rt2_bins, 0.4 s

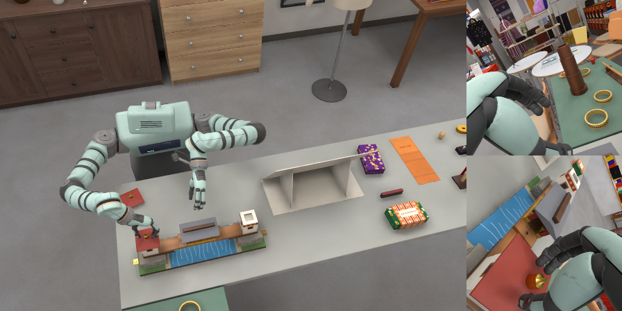R 676 -101 185, 24 -6 -97, 10 99 -4, 35, tips 13 15 104, 18 63 105, 4 63 105. L 649 86 292, 35 -35 -87, -93 -20 -30, 47, tips 12 -10 104, 18 -69 105, 3 -70 106. Base. Camera 1390 35 1445, -61 16 -78, 25 97 0

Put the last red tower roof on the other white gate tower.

0 128 128 133 128 128 128 136 128 128 129 128 128 128 128 128 129 128 128 128 128 128 128 104 128 128 128 128 128 128 128 128 128 128 128 128
